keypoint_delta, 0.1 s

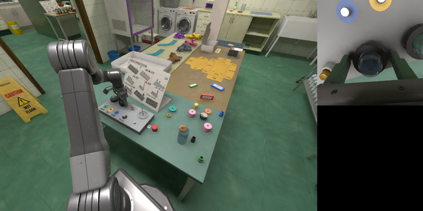R -256 630 657, 0 100 -1, -70 0 72, 70. Base. Head -52 45. Camera 696, 0 71 70, 100 0 0

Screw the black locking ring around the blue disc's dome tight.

R500500499521500531479500469
